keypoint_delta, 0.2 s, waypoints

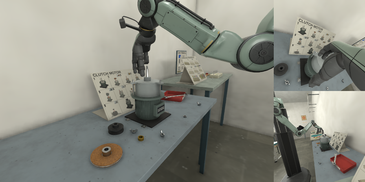R 11 54 595, 0 100 1, -19 -1 98, 91, tips 19 0 151, 31 112 150, 8 110 150, -14 48 79. Base. Camera 337, -1 24 97, 100 4 0

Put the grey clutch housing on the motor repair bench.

R515459542515499517486499483t500503498i500489500m500490500r500500500 B500500500
